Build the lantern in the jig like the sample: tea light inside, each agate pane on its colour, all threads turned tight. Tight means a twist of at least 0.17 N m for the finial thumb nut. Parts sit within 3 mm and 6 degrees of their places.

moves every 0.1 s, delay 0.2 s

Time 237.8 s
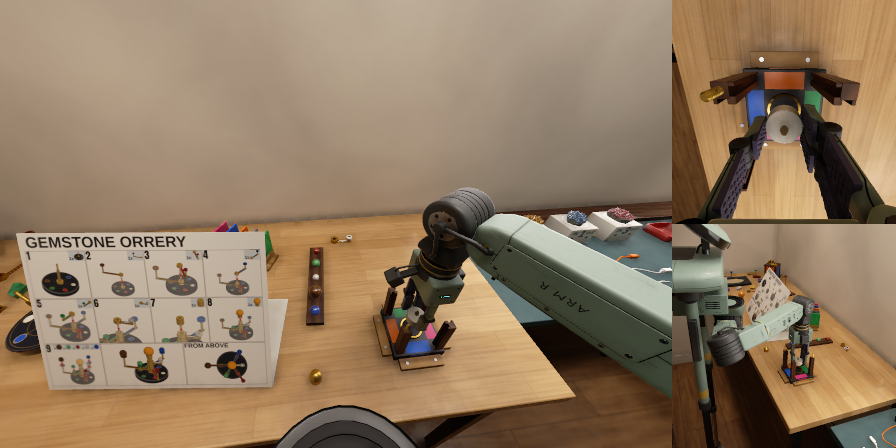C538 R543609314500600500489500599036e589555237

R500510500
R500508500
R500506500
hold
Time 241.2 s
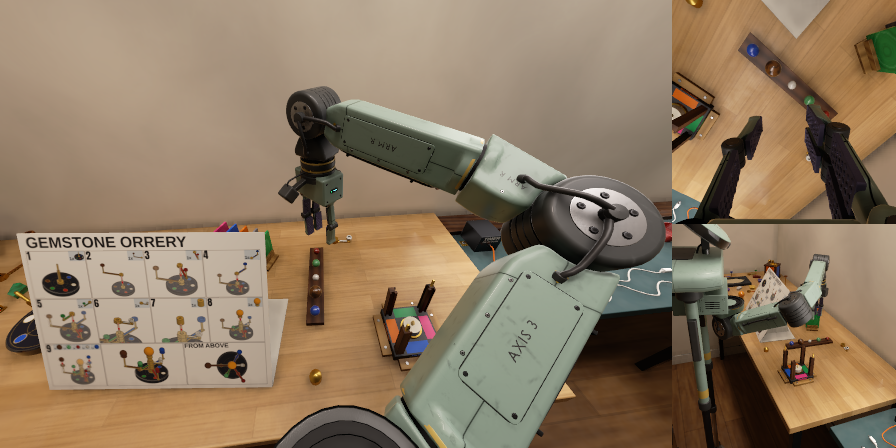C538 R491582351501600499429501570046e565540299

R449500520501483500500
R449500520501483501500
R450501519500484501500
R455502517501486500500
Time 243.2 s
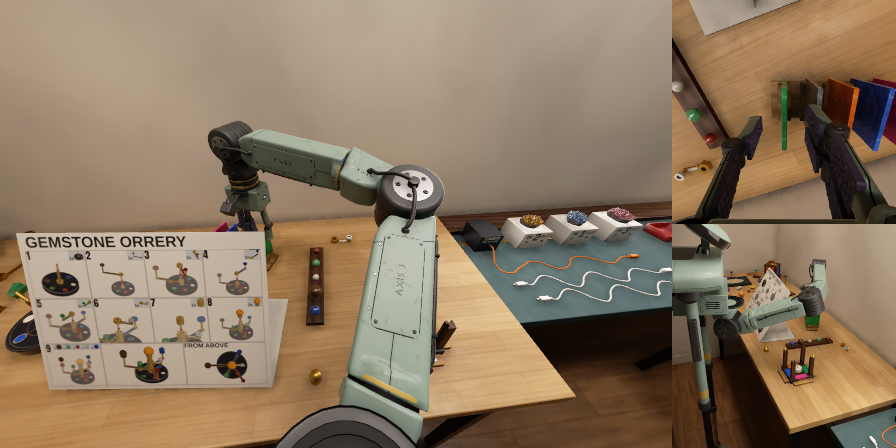C538 R449601368501600500404500529046e530550328

R500508500
hold
hold
R500500500
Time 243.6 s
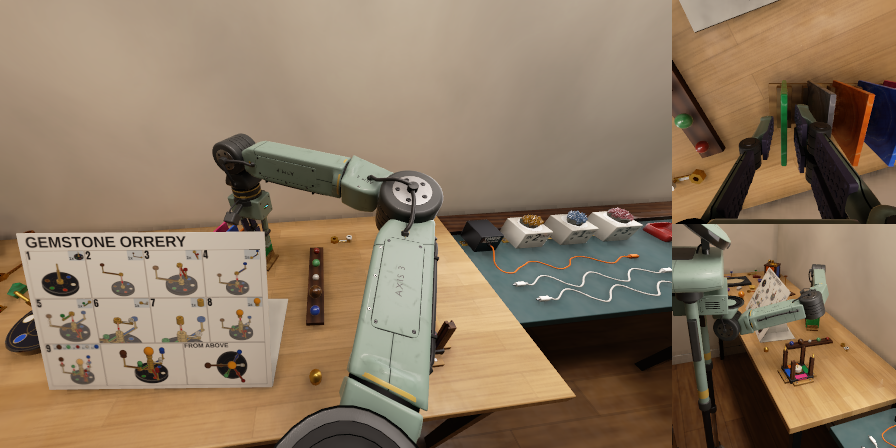C538 R449605368500600500404500529022e530552329

hold
R500500500500500500478
hold
hold
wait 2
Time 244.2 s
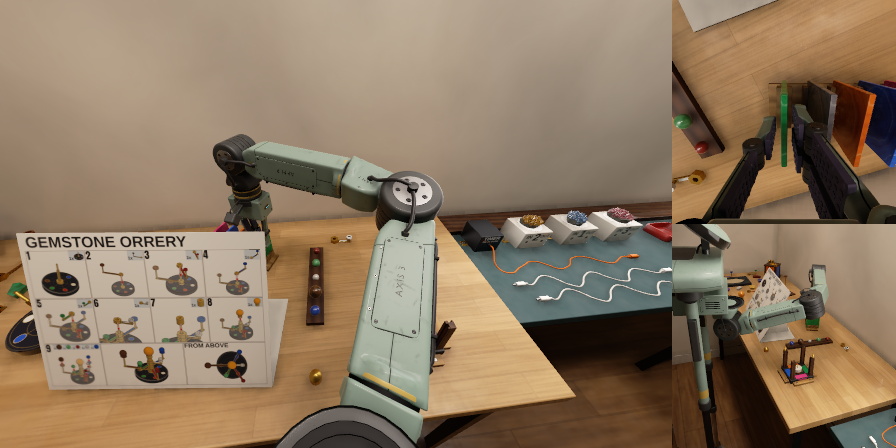C538 R449606368500600500404500529014e530553329

hold
hold
hold
R500498500
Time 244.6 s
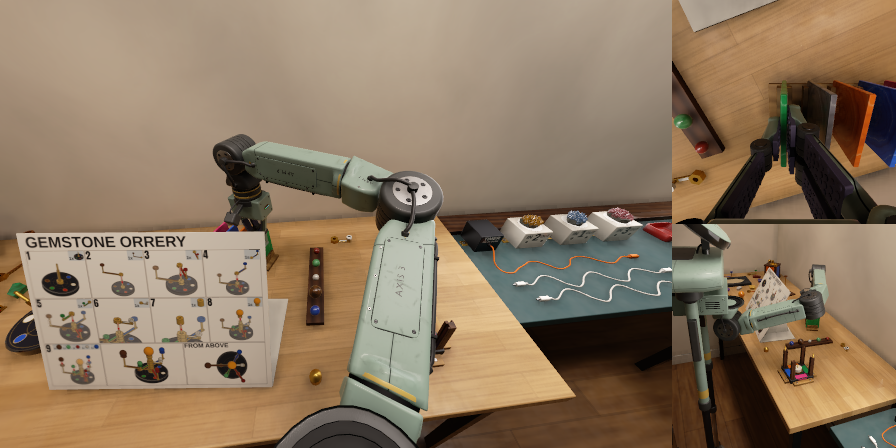C538 R449606368500600500404500529006e530553329

R500489500
R501476499
R504462498500501500500
R510453496500504500500
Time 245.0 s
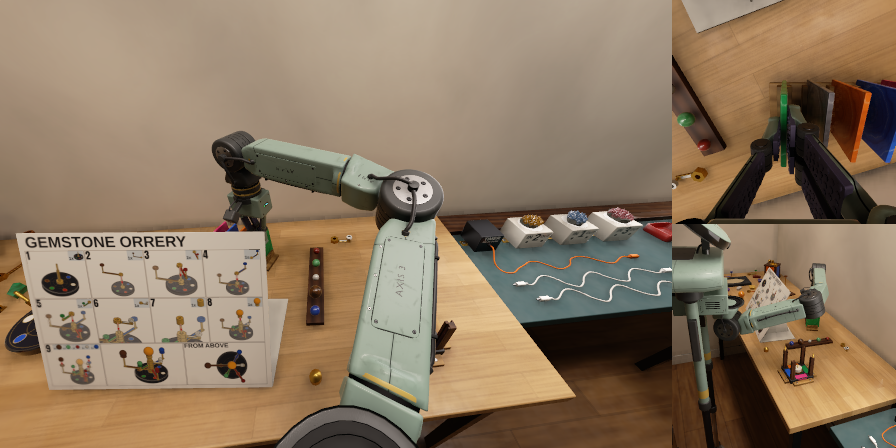C538 R449603368500600500404500529005e530552329

R523456490500509500500e515475483
R535466483500513500500e529478477
R545477479499516500500e539484473
R549487477499517500500e544492471
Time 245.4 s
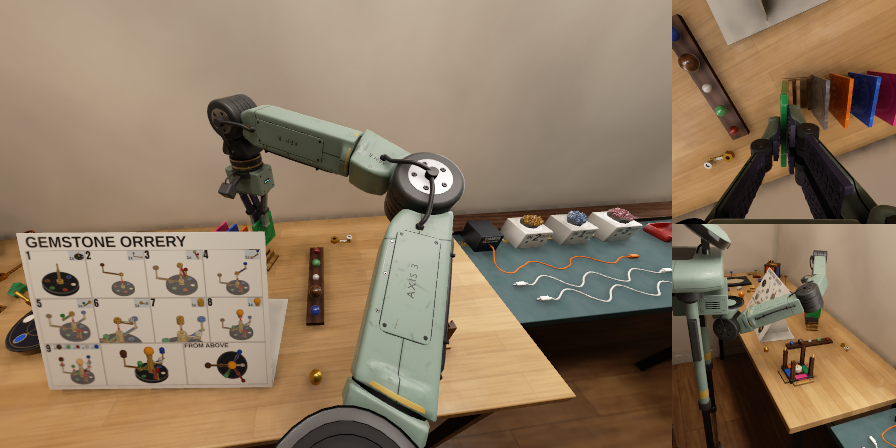C538 R454587366500600500406500535005e533543324

R551492477499518500500e545506475
R552492477499519500500e543509473
R553492477499519500500e541504467
R551493476499518499500
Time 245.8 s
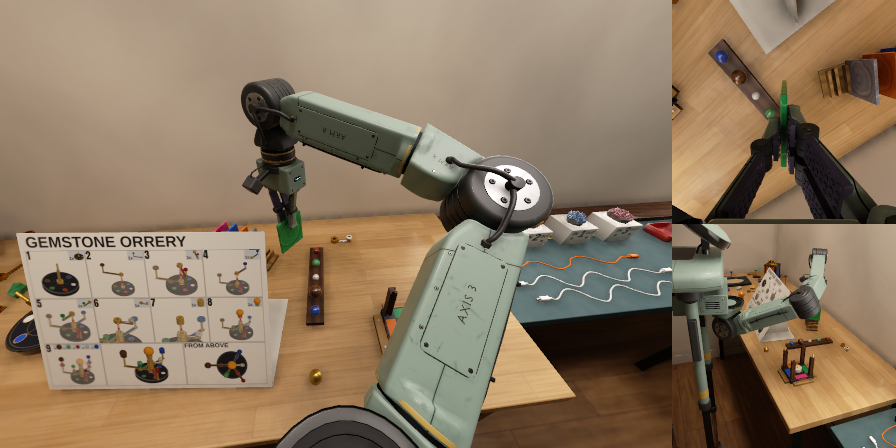C538 R474580356500600501418499557005e551540313

R552492476499519499500
R551492476499519500500
R551493477499519500500
R552493476499519500500e527500451
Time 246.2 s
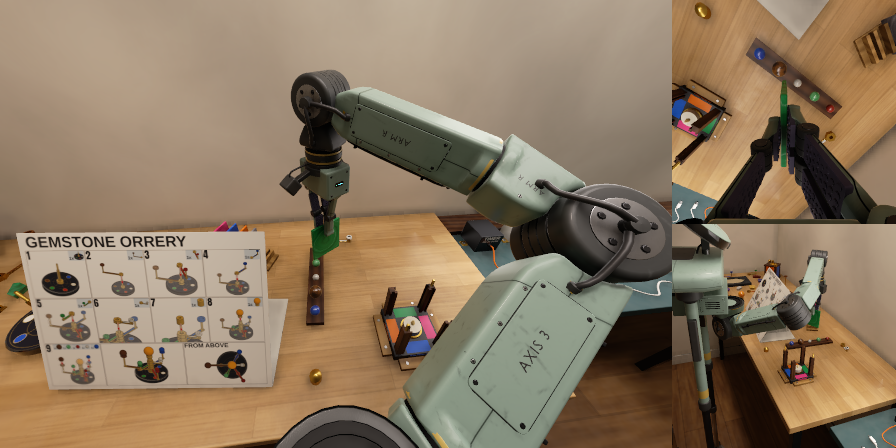C538 R496576346500600500436500577005e568541297

R552492477500519499500e521494446
R552492477500518499500e518497447
R551492477499518500500e515503451
R549494477499518500500
